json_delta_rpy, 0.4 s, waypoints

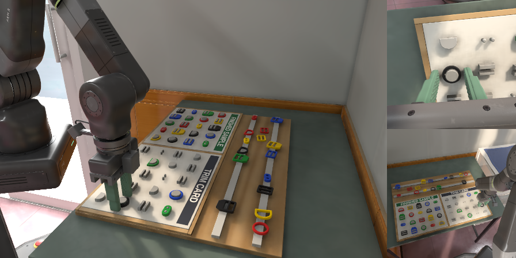R 351 -311 30, 0 0 -100, 44 90 0, 39. Camera 430 -854 439, 13 89 -43, 99 -15 -2

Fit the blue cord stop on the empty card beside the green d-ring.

{"arm": {"position": {"x": 38.9, "y": 3.5, "z": 32.5}, "rotation": {"roll": 0.0, "pitch": 0.0, "yaw": 0.9}}}
